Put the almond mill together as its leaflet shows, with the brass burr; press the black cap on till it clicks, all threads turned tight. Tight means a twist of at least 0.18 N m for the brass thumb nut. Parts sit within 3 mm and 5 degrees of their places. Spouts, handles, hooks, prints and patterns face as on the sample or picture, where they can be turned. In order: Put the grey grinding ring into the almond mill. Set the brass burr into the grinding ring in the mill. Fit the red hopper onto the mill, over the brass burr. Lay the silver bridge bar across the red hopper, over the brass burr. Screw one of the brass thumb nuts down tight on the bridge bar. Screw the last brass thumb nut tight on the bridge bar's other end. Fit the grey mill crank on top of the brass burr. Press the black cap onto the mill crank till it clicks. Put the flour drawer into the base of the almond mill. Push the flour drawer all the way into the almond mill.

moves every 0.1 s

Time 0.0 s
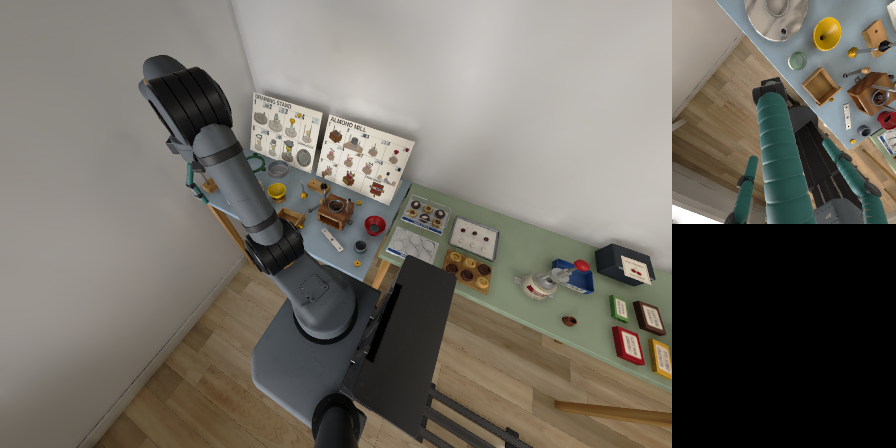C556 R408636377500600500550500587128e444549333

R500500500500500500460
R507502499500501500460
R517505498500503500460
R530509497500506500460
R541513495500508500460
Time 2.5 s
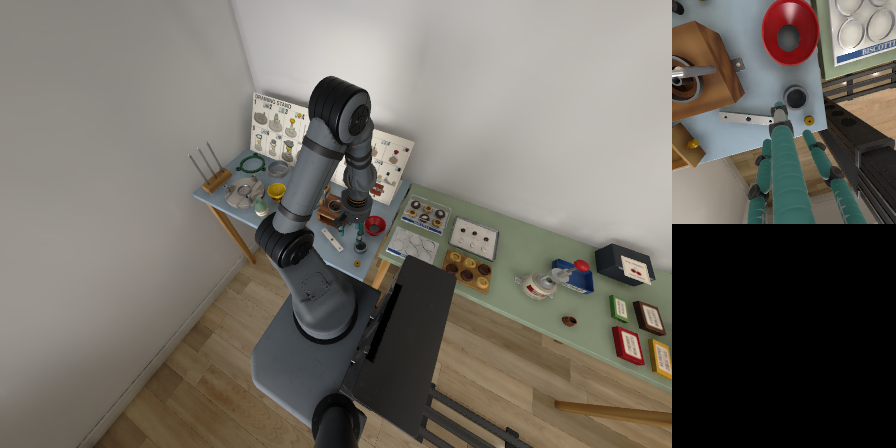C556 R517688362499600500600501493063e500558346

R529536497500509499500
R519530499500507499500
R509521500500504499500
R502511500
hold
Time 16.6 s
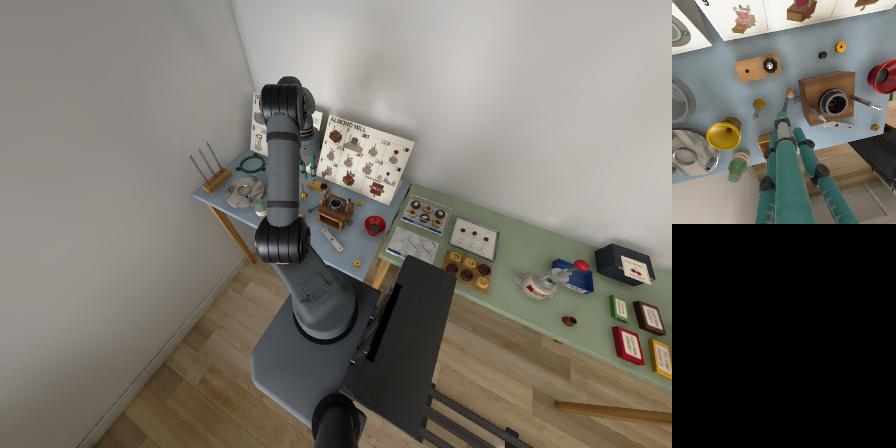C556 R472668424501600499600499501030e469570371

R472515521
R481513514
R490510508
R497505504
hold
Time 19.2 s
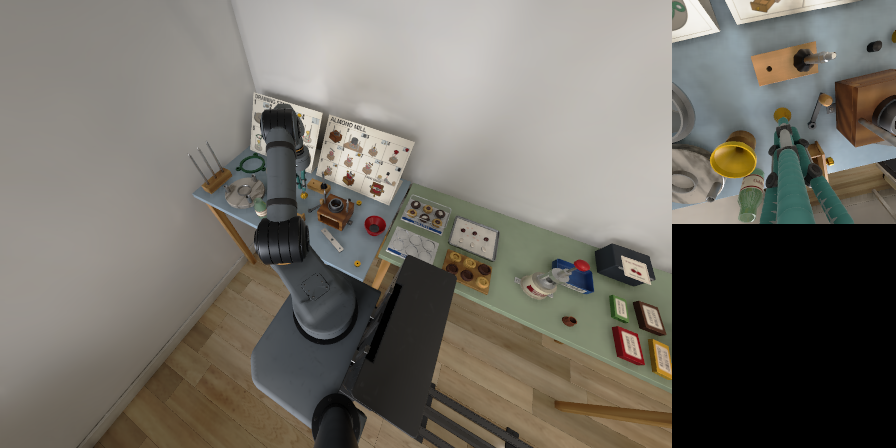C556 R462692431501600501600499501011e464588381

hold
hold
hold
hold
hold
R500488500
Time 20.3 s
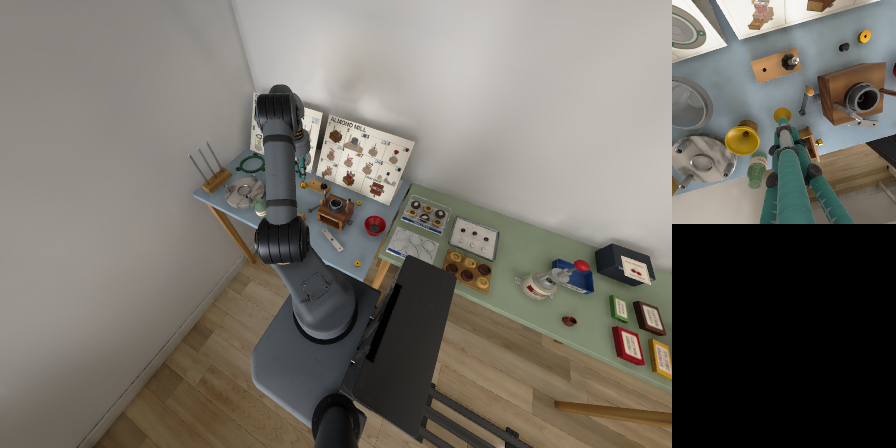C556 R465671429500600502600500493010e466574374

R526456482499510500500
R532462478499511499500
R537469474499511499500
R540476472499511500500
R543485470499510500500
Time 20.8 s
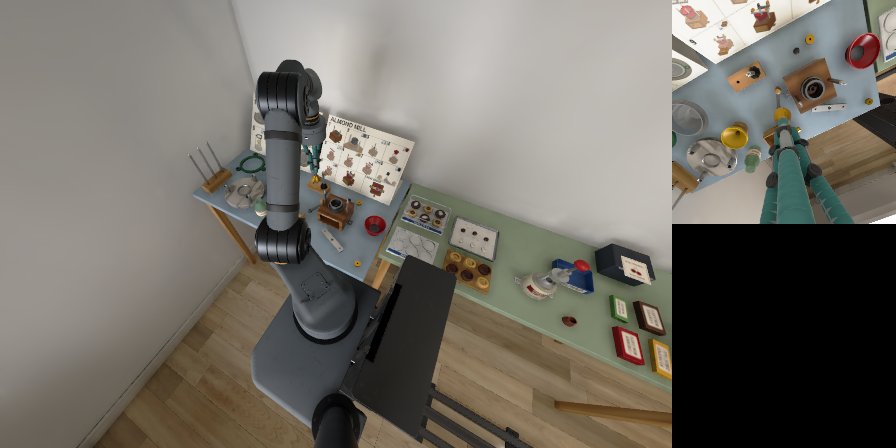C556 R482651416501600502596500473010e474559360

R544494470499509500500
R539509473499508500500
R531523478499507499500
R517535487499504499500
R505541496
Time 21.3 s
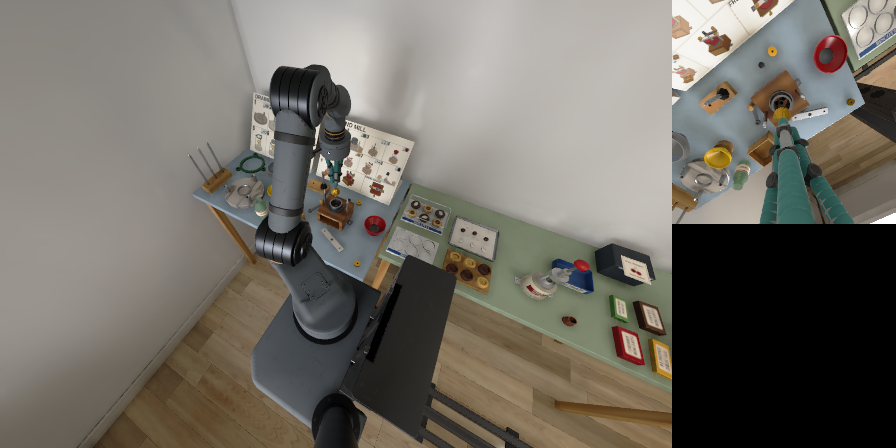C556 R500659403500600501592500461010e482556355

R500535500
R500523500
R500510499
R500502499
hold
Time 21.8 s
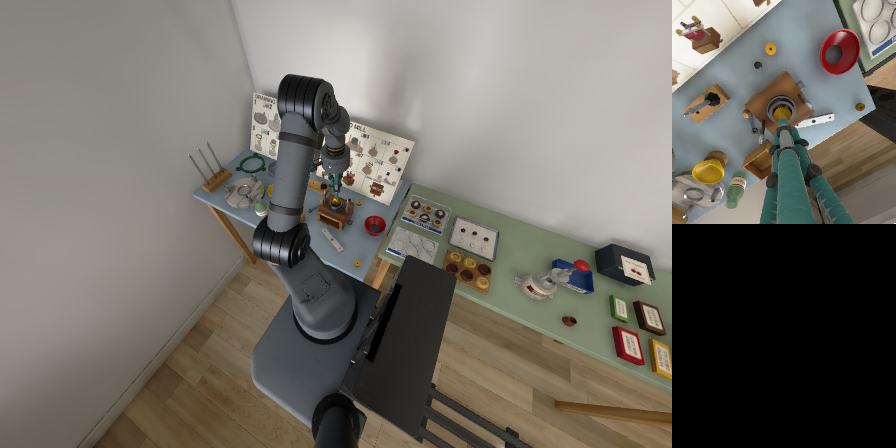C556 R500670403501600501592499461010e483561359

hold
hold
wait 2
R500501500
R500503500500499500500
R500505500
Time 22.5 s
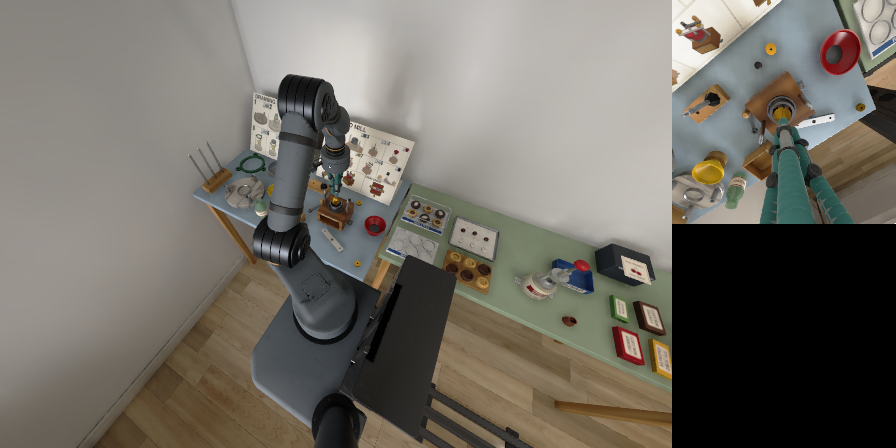C556 R500671403501600501592499461010e483561359

R500505500500499500500
R500504500
R500504500
R500505500
R500505500
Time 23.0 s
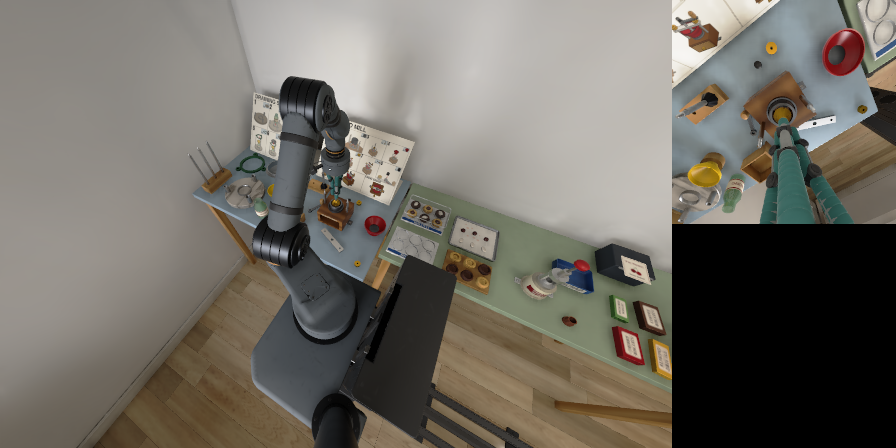C556 R500674403501600500592499462010e484562361

R500505500
R500504500
R500504500
R500505500
R500505500
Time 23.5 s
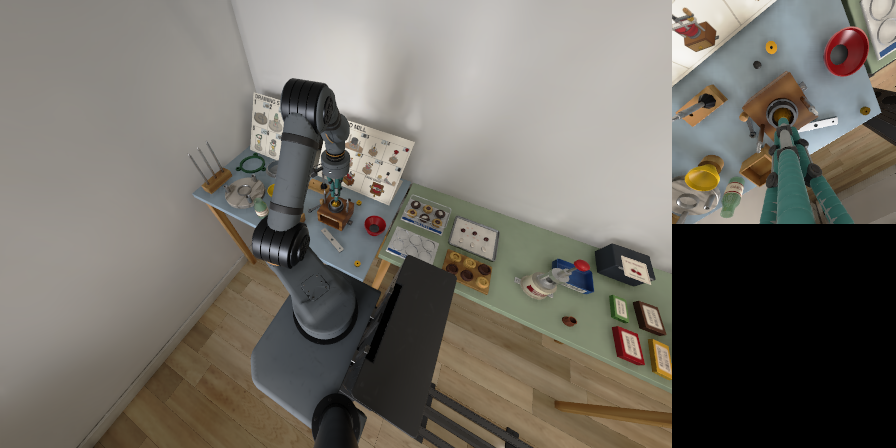C556 R500676403501600500592499462010e484564362

R500504500
R500503500
hold
hold
R500500500
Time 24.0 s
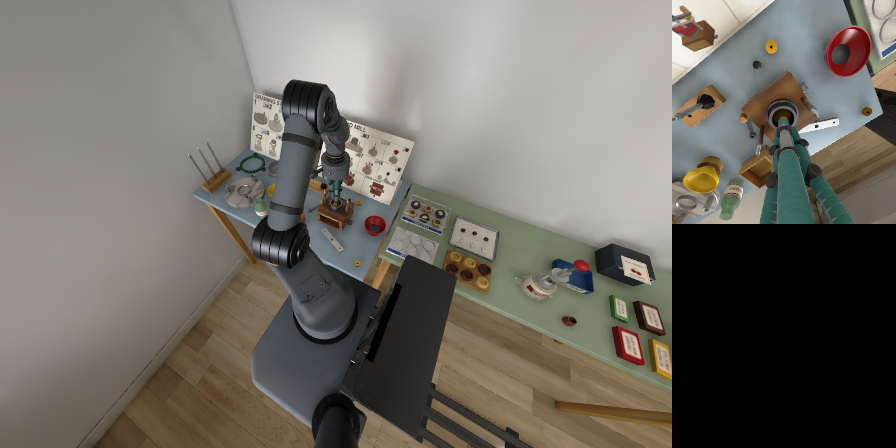C556 R500678403501600501592499462010e484564362

hold
hold
hold
R500500500500500500512
hold
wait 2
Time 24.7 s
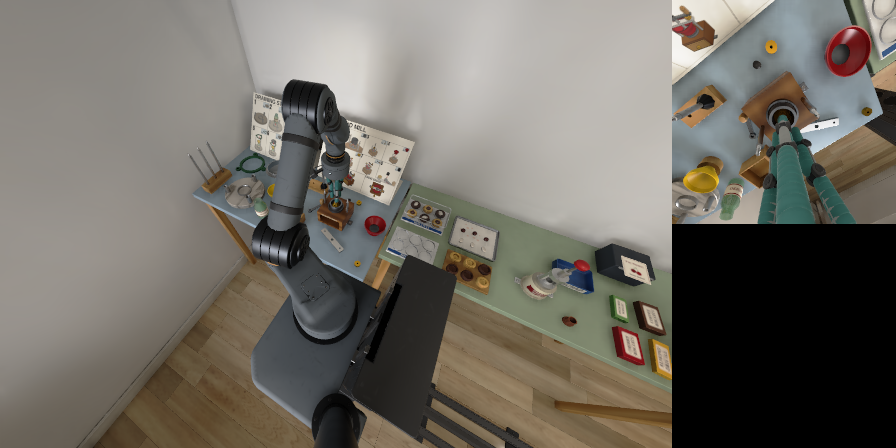C556 R500678403501600501592499462023e484564362

hold
hold
R500496500
R500486500
R500473500
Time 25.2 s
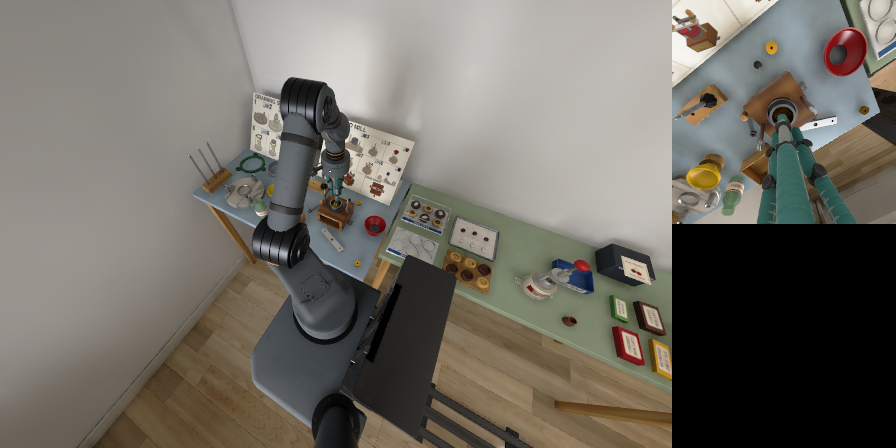C556 R500673403501600501592499462022e484563361

R500460500
R500455500499500500500
R501460500
R506473498499500500540
R516490493499500500540
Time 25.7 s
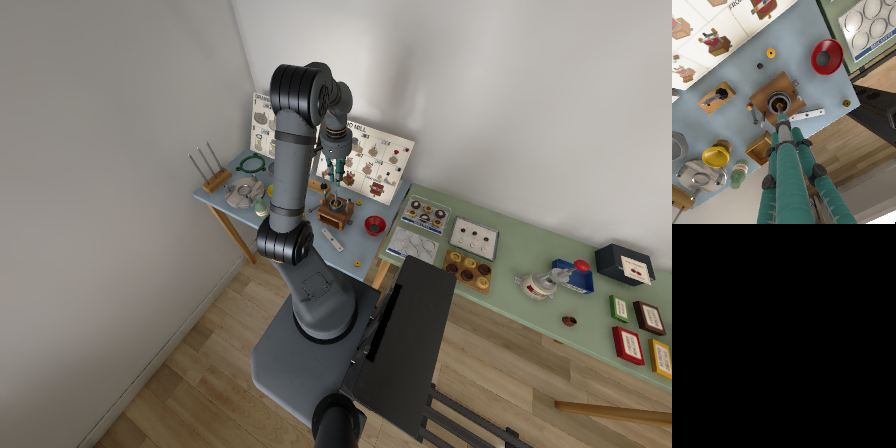C556 R502654402501600500593499462025e483555353

R527505489500500500540
R537517485500499500540
R541524482500498501540
R542528482500499501540
R540530483500499500540
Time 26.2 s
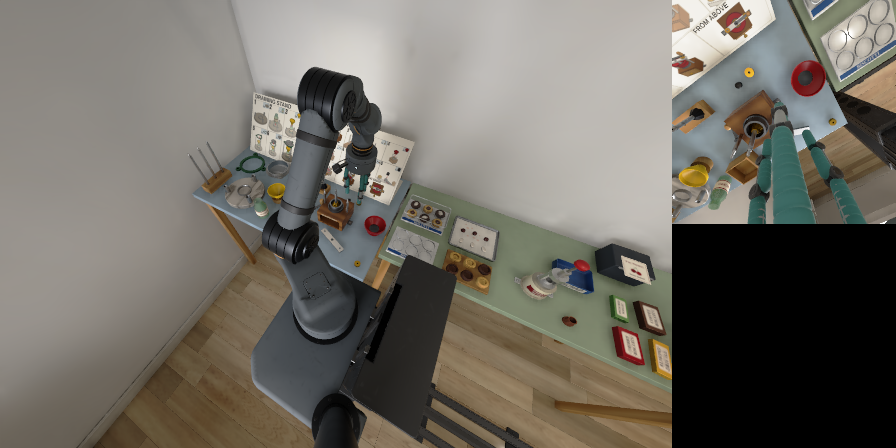C556 R522666393500600501593500464066e494556353

R538532484500499500540
R537534484500499499533
R535537485500499499500
R530540487500499500500
R521542491
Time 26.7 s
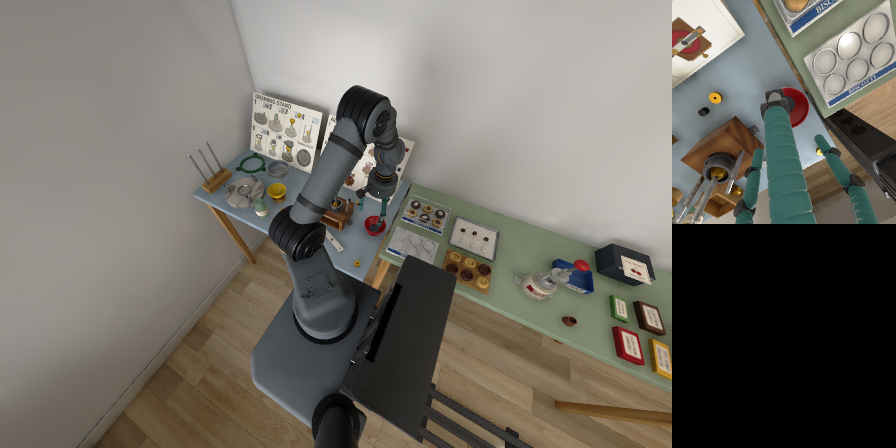C556 R541686385500600500594500466104e512566358

R512539495
R504529499
R500518500
R499508500
hold
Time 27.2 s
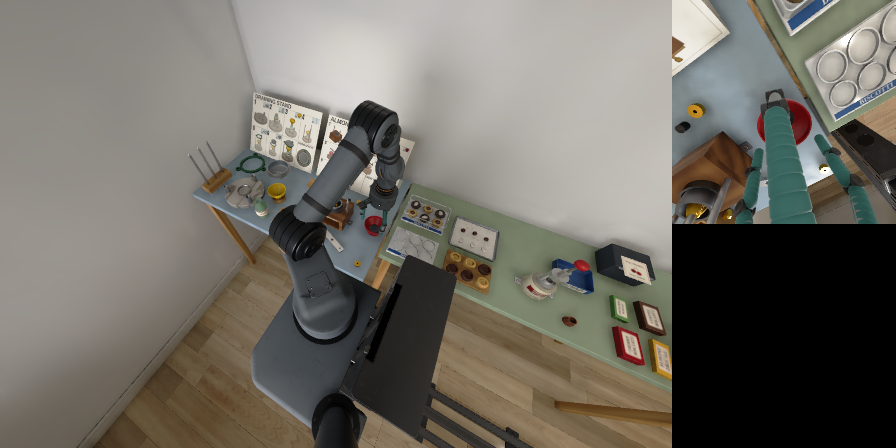C556 R543698384500600500594500466104e519575361

hold
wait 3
R500500500500499500500
hold
hold
R500507499
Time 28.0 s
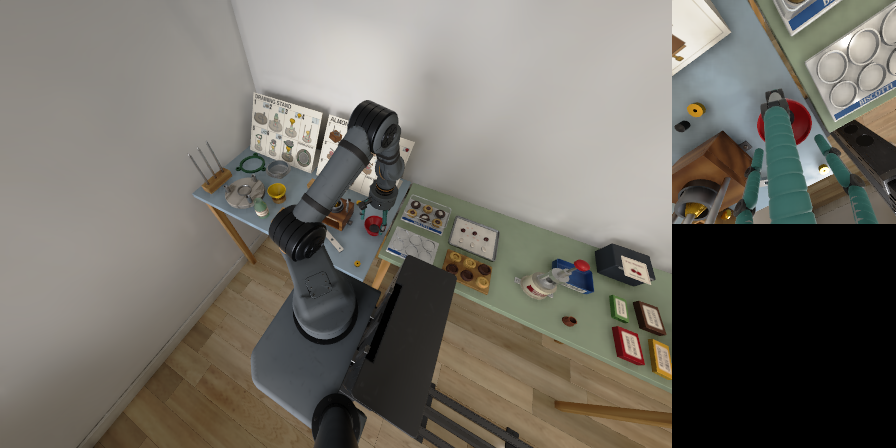C556 R542698384500600500594500467104e519575361

R499514499
R499515499
R500512500
R501507500
hold
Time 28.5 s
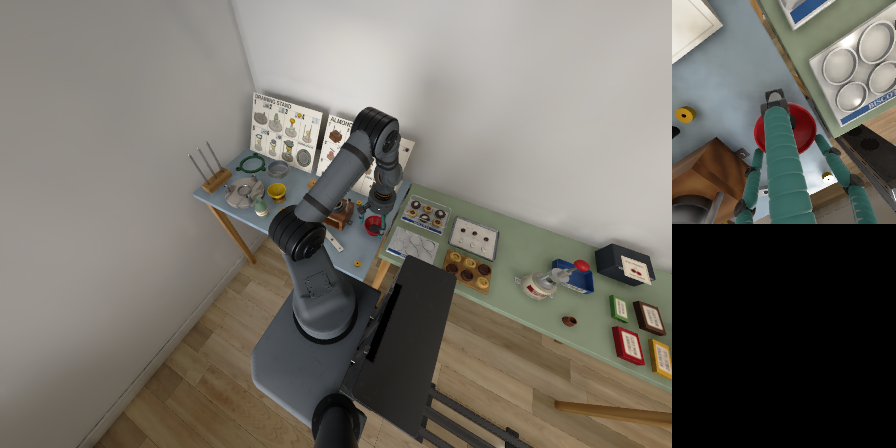C556 R542704384500600500594500467104e521580363

R500500500
R499500500500500500485
hold
R500500500
hold
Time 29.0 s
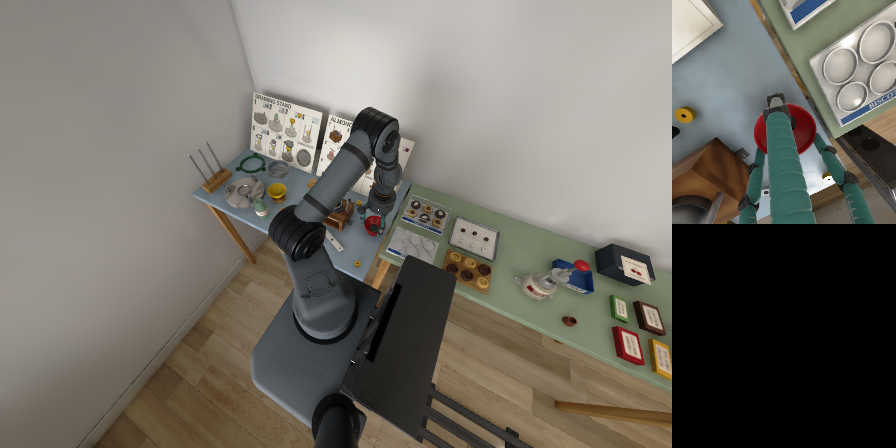C556 R542704384500600500594500467093e521580363

hold
hold
R500500500500500500495
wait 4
R500489500500499500500
R498477501500498500500
